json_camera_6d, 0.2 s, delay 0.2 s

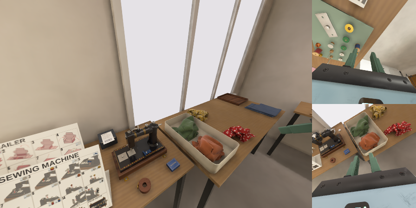R 415 78 322, -16 35 92, 97 -9 21, 30. L -627 480 202, -16 97 19, 72 24 -65, 39. Base. Camera 1464, 0 -89 -45
{"right": {"position": [0.415, 0.078, 0.322], "rotation": [-0.159, -0.930, 0.330, 0.974, -0.093, 0.207], "gripper": 0.030}, "left": {"position": [-0.627, 0.480, 0.202], "rotation": [0.674, -0.030, 0.738, 0.722, 0.242, -0.649], "gripper": 0.039}, "base": [0.000, 0.000, 0.000]}

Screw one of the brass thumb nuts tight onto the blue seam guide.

{"right": {"position": [0.415, 0.078, 0.322], "rotation": [-0.159, -0.930, 0.331, 0.974, -0.093, 0.207], "gripper": 0.030}, "left": {"position": [-0.709, 0.552, 0.172], "rotation": [0.512, -0.035, 0.858, 0.840, 0.230, -0.492], "gripper": 0.039}, "base": [0.000, 0.000, 0.000]}
